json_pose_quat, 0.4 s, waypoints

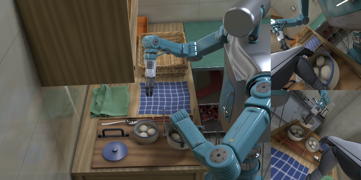R 459 -179 173, 0 0 -100, 18 98 0, 96, tips 15 -33 109, 21 126 110, 4 126 112. L 342 109 123, 0 -2 -100, -2 100 -2, 96, tips 15 19 119, 22 -112 121, 4 -110 123. Base. Camera 441 1137 1221, 6 -78 -63, -100 -2 -7
{"right": {"position": [0.459, -0.179, 0.173], "rotation": [0.000, 0.088, 0.996, 0.001], "gripper": 0.096, "thumb": [0.015, -0.033, 0.109], "index": [0.021, 0.126, 0.110], "middle": [0.004, 0.126, 0.112]}, "left": {"position": [0.342, 0.109, 0.123], "rotation": [0.000, -0.010, 1.000, -0.008], "gripper": 0.096, "thumb": [0.015, 0.019, 0.119], "index": [0.022, -0.112, 0.121], "middle": [0.004, -0.110, 0.123]}, "base": [0.000, 0.000, 0.000]}

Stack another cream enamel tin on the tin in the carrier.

{"right": {"rotation": [0.000, 0.089, 0.996, 0.001], "index": [0.021, 0.127, 0.109], "middle": [0.004, 0.127, 0.112]}, "left": {"position": [0.340, 0.106, 0.124], "rotation": [-0.001, -0.001, 1.000, -0.010], "thumb": [0.014, -0.003, 0.124], "index": [0.020, -0.087, 0.127], "middle": [0.005, -0.098, 0.124]}}
